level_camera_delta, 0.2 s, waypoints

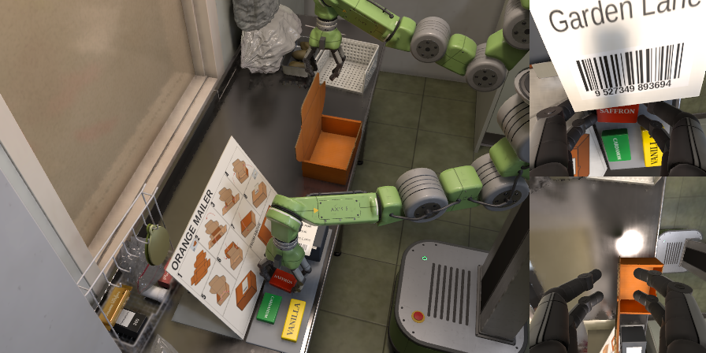R 131 978 1279, -3 99 -10, 95 0 -31, 45, tips 18 -30 147, 18 31 146, -18 31 147, -18 -30 146. L -9 1172 675, -4 100 -8, 89 0 -46, 61, tips 18 38 147, 18 -39 147, -18 -39 147, -18 38 146. Base. Camera 1998, -4 75 66, 100 5 0

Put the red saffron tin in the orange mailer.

R499500500500500500499i500500500m500500500r500500500 L501457500500499500483t500482496i500526494m500526494r500475494 B500500500
